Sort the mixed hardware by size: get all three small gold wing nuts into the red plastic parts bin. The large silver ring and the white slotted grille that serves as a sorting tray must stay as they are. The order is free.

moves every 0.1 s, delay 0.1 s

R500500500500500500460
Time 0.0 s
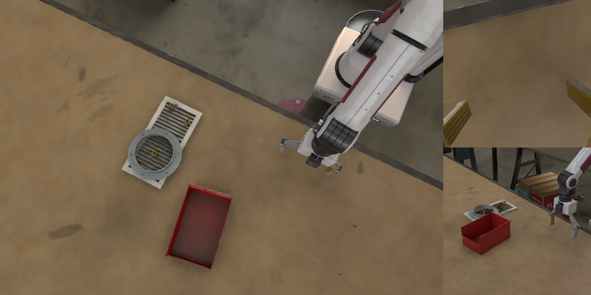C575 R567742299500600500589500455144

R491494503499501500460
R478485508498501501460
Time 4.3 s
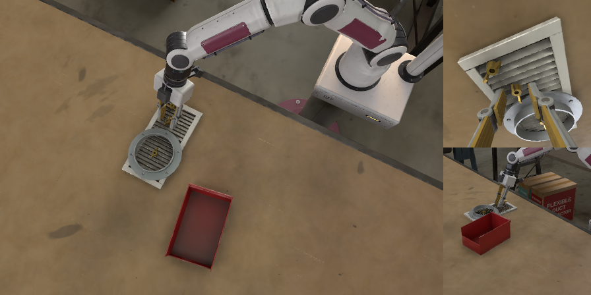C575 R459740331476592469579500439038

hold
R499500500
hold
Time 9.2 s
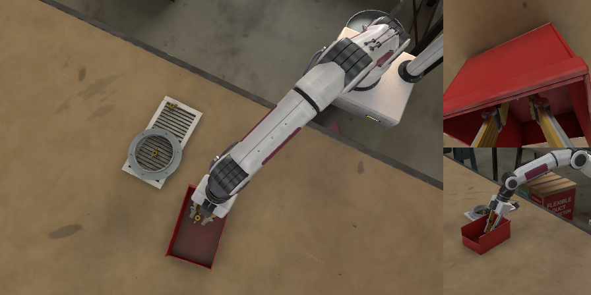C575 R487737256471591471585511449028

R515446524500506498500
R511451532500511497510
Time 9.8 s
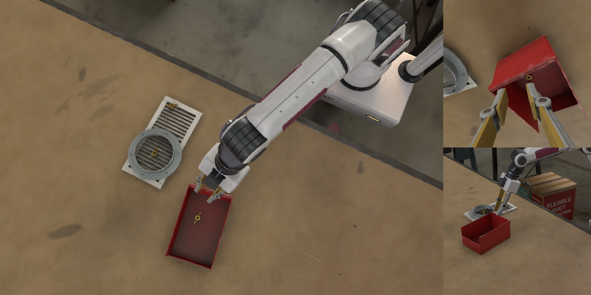C575 R491715272470592475576508436038

R478509560500519496500
R478510559500519497500
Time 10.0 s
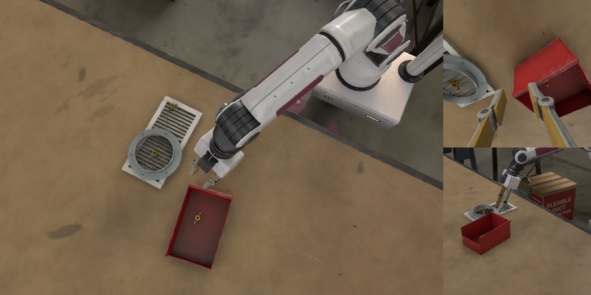C575 R487715283469593478569506427038

R478510559500519497500
R478510559500519497500
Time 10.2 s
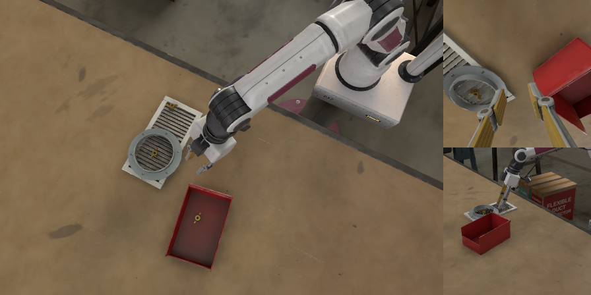C575 R483717293469593481560504420038

R477510560500519497500
R477511560501519496500
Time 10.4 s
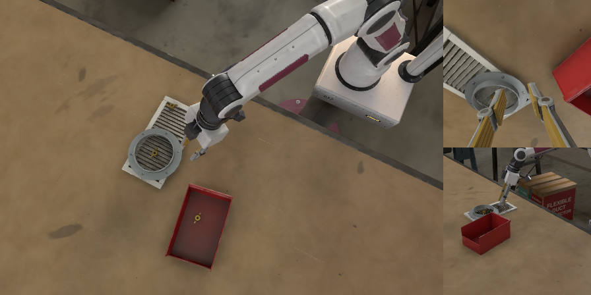C575 R479719304469594485550503414038

R478511560501519496500
R478510559500519497500
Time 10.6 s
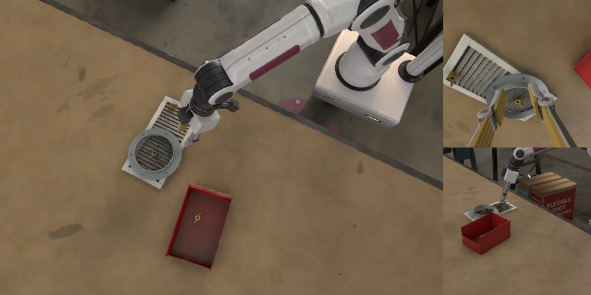C575 R475721314469594488540502408038

R478512559500519497500
R479515556500519497500
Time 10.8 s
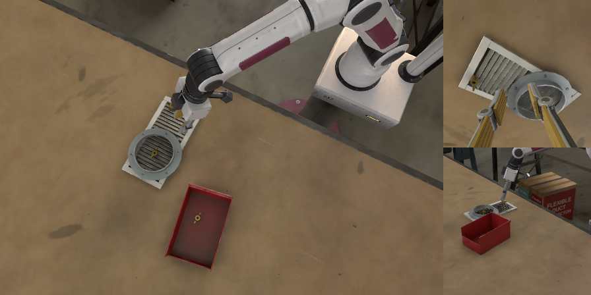C575 R471722325470595492529501404038

R482521546500516497500
R488524534500513498500
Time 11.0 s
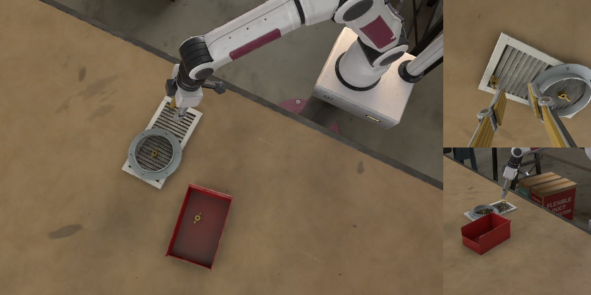C575 R467725335471596495518500402038

R493520519501508499500
hold
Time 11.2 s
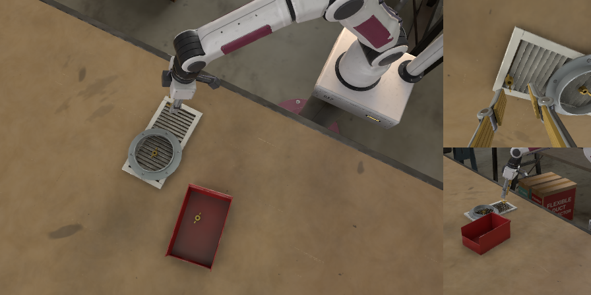C575 R464729342473596497509499400038

hold
R500501500
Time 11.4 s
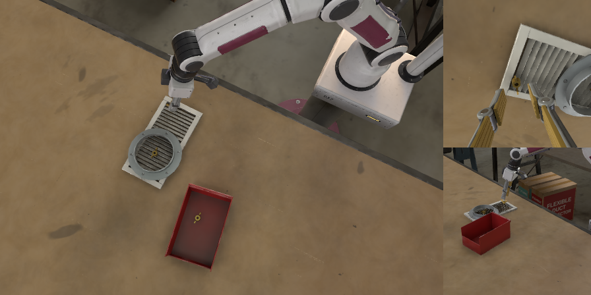C575 R463731344473596498506500400038

R500501500500500500500
R500502500
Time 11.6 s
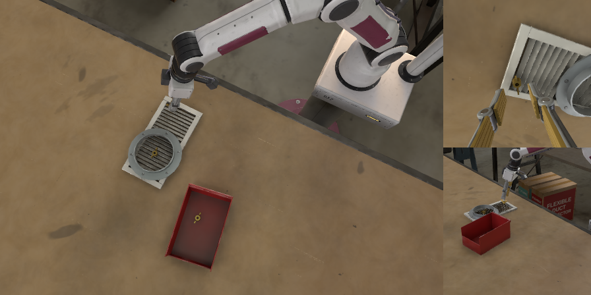C575 R463732344473596499506500400038

R497511499
R495521499
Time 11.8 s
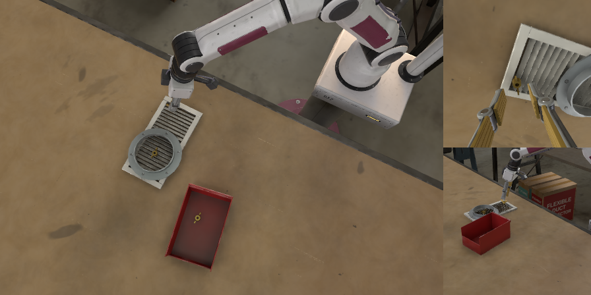C575 R463732344473596498506500400038

R494524499
R495519500
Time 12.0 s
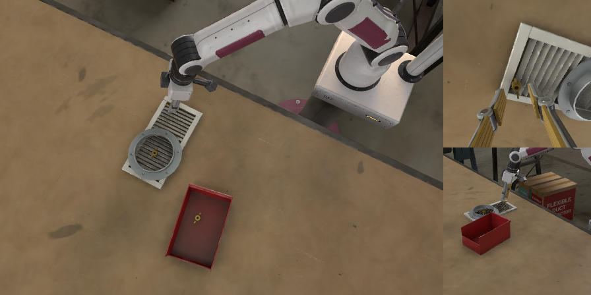C575 R462736343473596499506500400038

R497511500
hold
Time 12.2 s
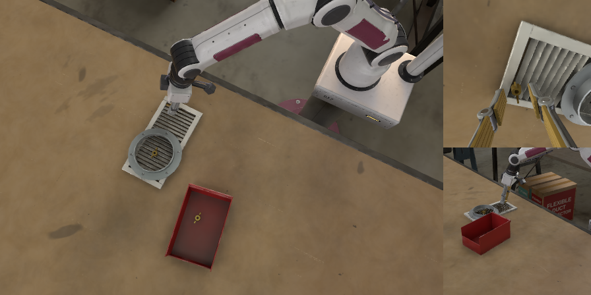C575 R461739343473596499506500400038

hold
R500500500499500501462
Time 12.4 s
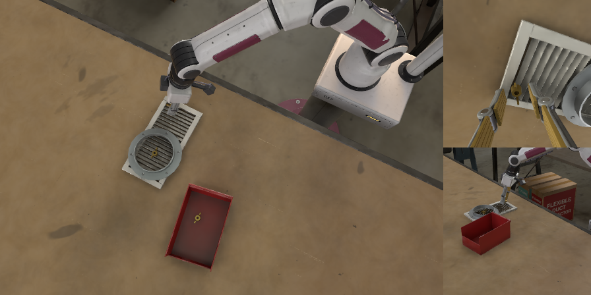C575 R461740343473596499506500400038

hold
R500501500
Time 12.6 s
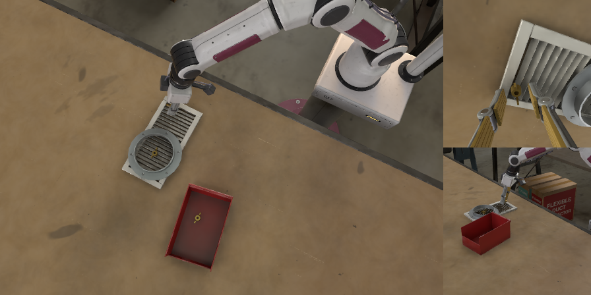C575 R461740343472596498506500400038

hold
hold
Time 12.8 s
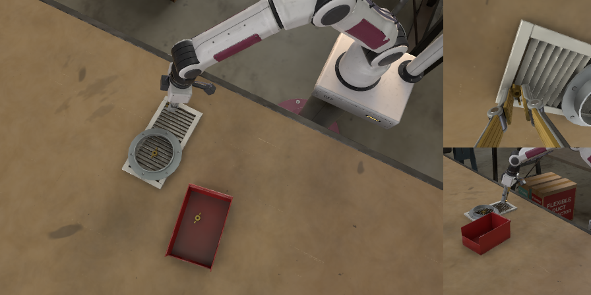C575 R461740343472596498506499400015

hold
hold
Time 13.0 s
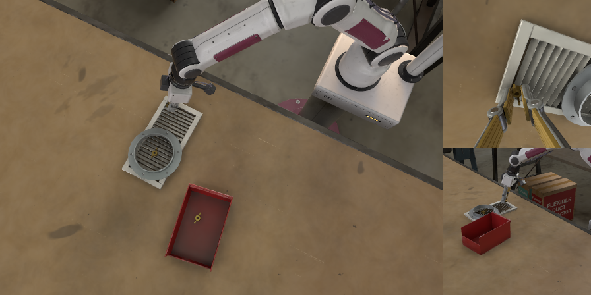C575 R461740343472596498506499400015

hold
R502489499
R504476497500499500500
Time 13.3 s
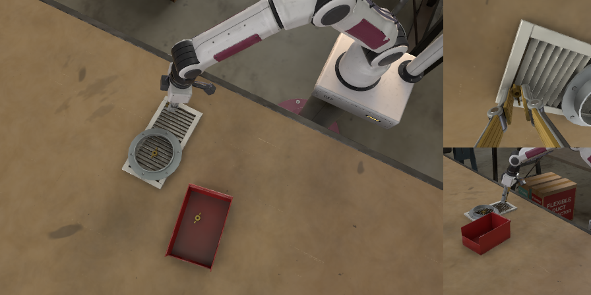C575 R461740343472596498506499400015

R507460491499497501500
R510453483498494502500
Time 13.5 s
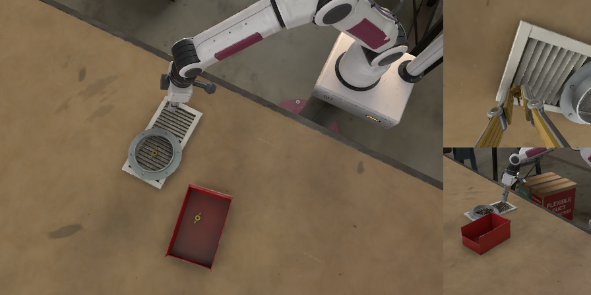C575 R462737343472596498506499400015

R514452471497493503500
R516457460497492503500
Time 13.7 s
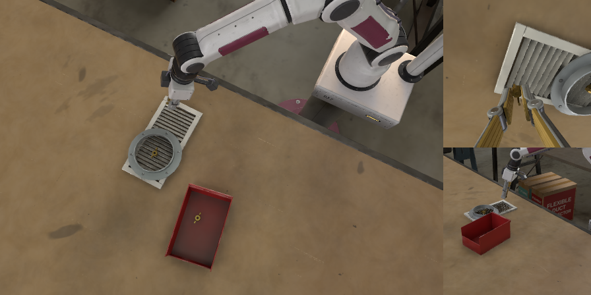C575 R463729341471596496509498400015

R517466450497492503500
R517475444497492502500
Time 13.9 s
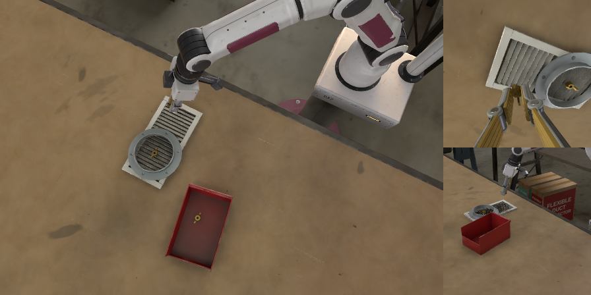C575 R466721334469595493514497401015

R517485440497492502500
R516491438496492502500
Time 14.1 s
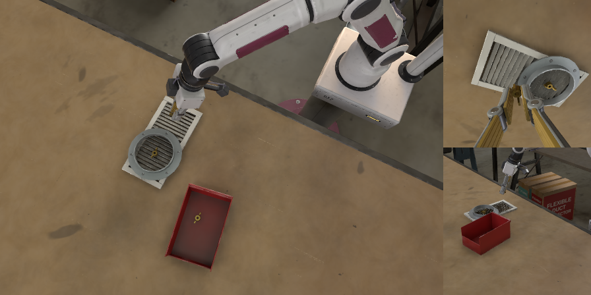C575 R469716325468594490519496402015

R515496437496491502500
R515499437496491502500
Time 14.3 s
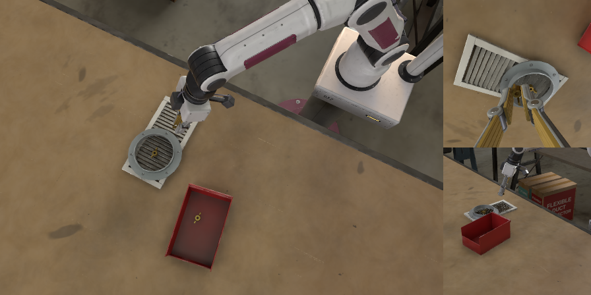C575 R472714314468594487523494403015

R515500437497491503500
R516500437497492503500
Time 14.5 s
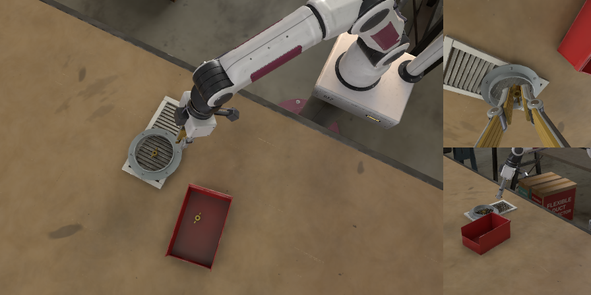C575 R475714303467593483529493404015

R516501437497492503500
R515500437496492503500
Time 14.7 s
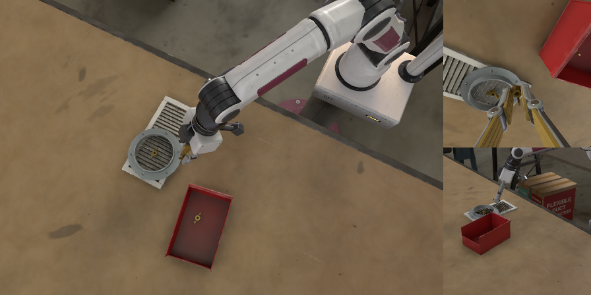C575 R478714292467592480533492406015

R515501437496492502500
R515500437496492503500
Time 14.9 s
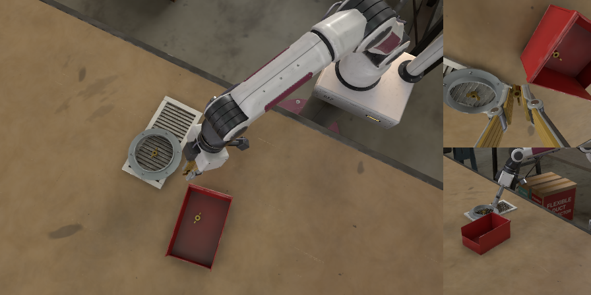C575 R481714281466591477538491408015

R515501437496491503500
R515500438496491503500
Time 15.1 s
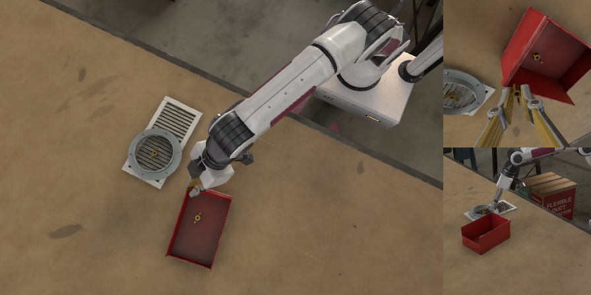C575 R483714270466590474542490410015

R514500444497493502500
R512500453497494502500
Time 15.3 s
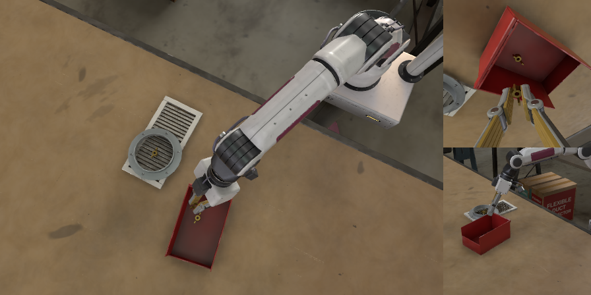C575 R486714259466589470548489413015

R508500470
hold
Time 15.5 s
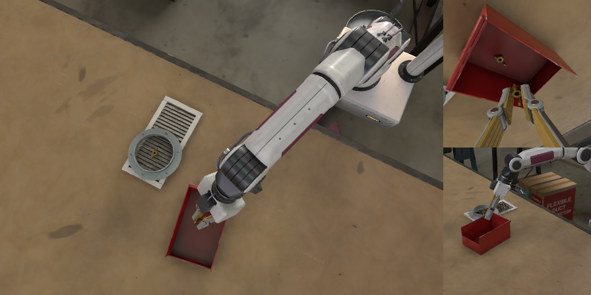C575 R489714250466588468551488415015

hold
hold
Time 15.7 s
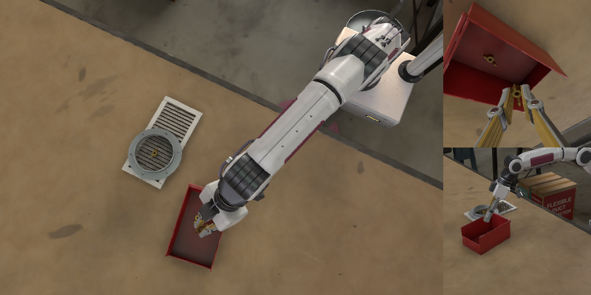C575 R490714246466588466552488416015

R500500500
R499502499
R494515494
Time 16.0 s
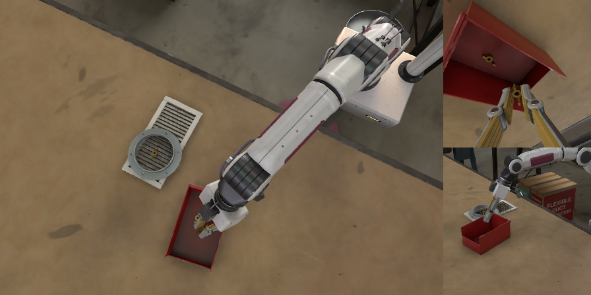C575 R490714246466588466552487416015

R488530488
R483545483500500501500
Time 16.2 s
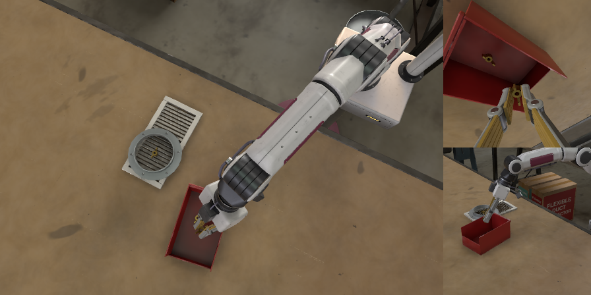C575 R489715246466588466552487416015

R481551481
R481550481
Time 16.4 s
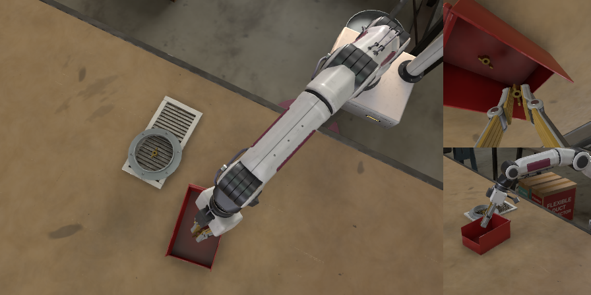C575 R486722243466588466552487416015

R483544483
R487533487
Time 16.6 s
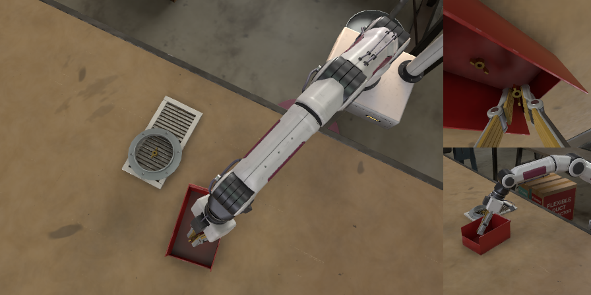C575 R483731239466588466552488416015

R491523491500500500513
R495512495
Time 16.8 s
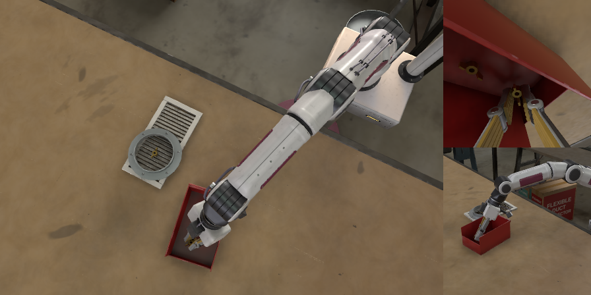C575 R481738237466588466552488416015

hold
R499501499
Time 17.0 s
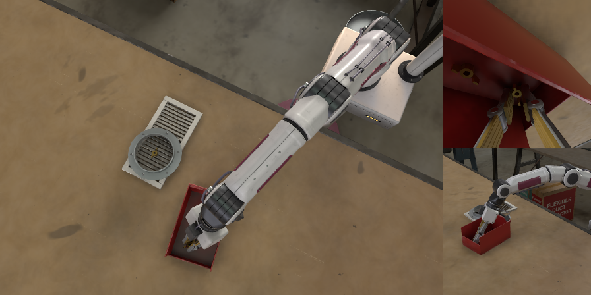C575 R480741236466588466552488416016

hold
hold
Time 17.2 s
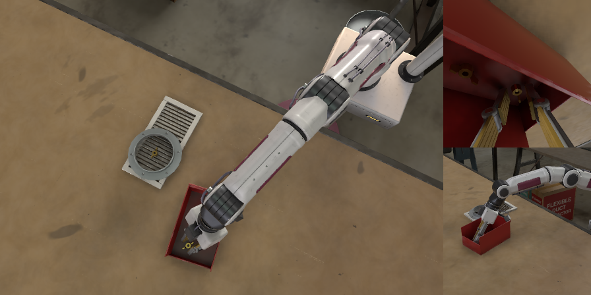C575 R479741236466588466552488416028

hold
hold
R506485506
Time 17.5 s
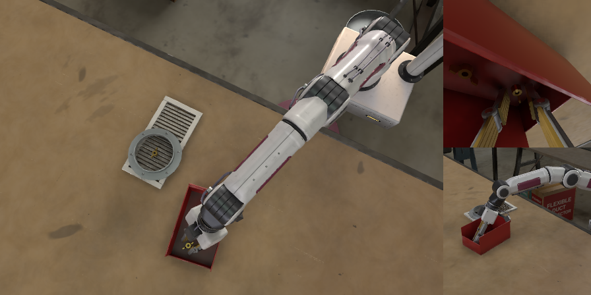C575 R479741235466588466552488416028

R512470512
R517454518
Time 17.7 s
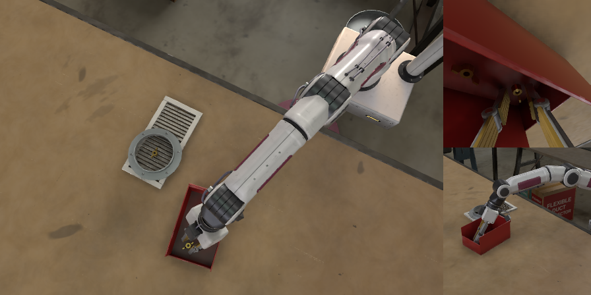C575 R480739236466588466552488416028

R518449523500499500500
R514448531501497500500
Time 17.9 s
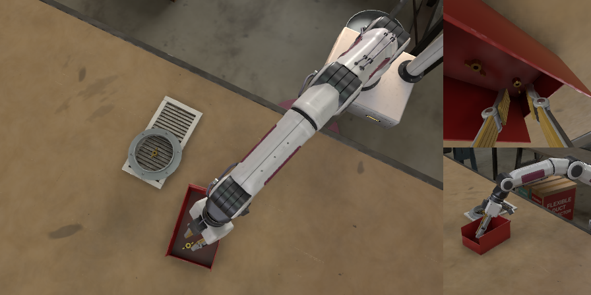C575 R483731240466587466552488416028

R507453539502495501510
R496464548502494501500
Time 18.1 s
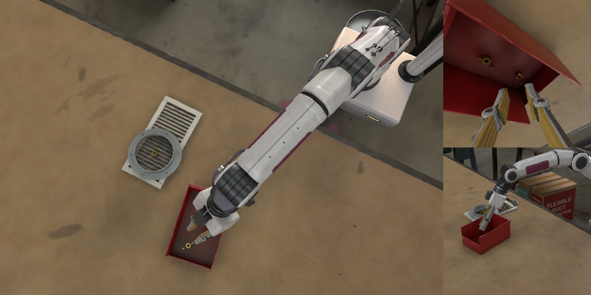C575 R485721245466587465554488417028

R486475553502493501500
R476487556503492501500
